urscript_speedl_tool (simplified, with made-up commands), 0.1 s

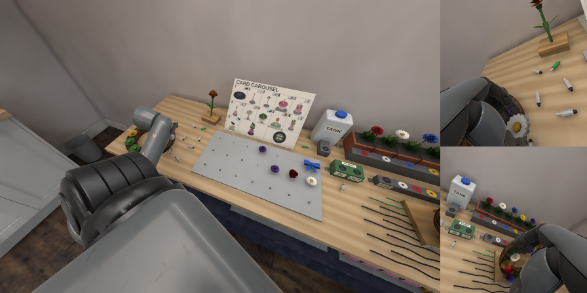R 552 229 35, 0 100 0, 71 0 71, 96, tips 17 -13 122, 29 106 123, 6 107 125, -18 107 121. L -245 515 500, 0 100 0, 11 0 -99, 35, tips 17 -22 124, 26 -74 125, 6 -73 124, -14 -43 56. Base. Head 45 50. Camera 649, 0 76 64, 100 0 0

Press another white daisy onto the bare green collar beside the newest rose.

right: speedl(in_tool([0.000, 0.000, 0.000, 0.00, 0.00, 0.00]), a=5)
right: rq_move(0)
right: set_thumb([0.000, 0.000, 0.000])
right: set_index([0.000, 0.000, 0.000])
right: set_middle([0.000, 0.000, 0.000])
right: set_ring([0.000, 0.000, 0.000])
left: speedl(in_tool([-0.225, -0.016, 0.007, -0.01, 0.02, -0.30]), a=5)
left: rq_move(202)
left: set_thumb([0.005, -0.015, -0.005])
left: set_index([0.000, 0.000, 0.000])
left: set_middle([0.000, 0.000, 0.000])
left: set_ring([0.000, 0.000, 0.000])
set_base([0.000, 0.000, 0.00])
set_head([0.00, 0.00])
